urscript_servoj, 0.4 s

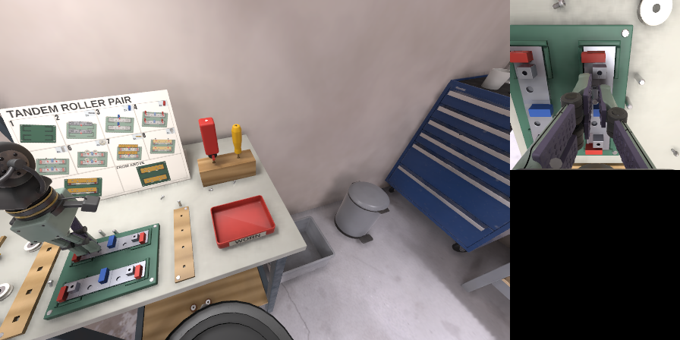R joints -100 107 80 114 -109 -92 -105, 556 282 58, 0 0 -100, 100 0 0, 7. Torso joints 602. Base. Head -18 43. Camera 235 -26 487, 70 -23 -68, -31 -95 0
servoj([-1.7472, 1.8709, 1.4031, 1.9815, -1.9082, -1.5980, -1.8348])
rq_move(241)
set_torso([0.602])
set_base([0.000, 0.000, 0.0000])
set_head([-0.3128, 0.7422])

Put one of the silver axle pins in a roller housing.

servoj([-1.7506, 1.8729, 1.4247, 1.9945, -1.9009, -1.5739, -1.8375])
rq_move(254)
